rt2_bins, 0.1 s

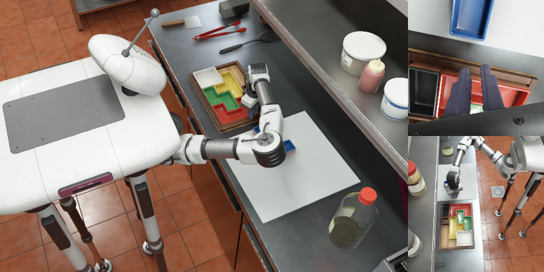R 640 111 95, 0 0 -100, -90 -43 0, 14. Base. Camera 41 -814 1352, 24 56 -79, 92 -40 -1

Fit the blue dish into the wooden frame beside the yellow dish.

0 132 106 127 127 129 109 224 128 128 128
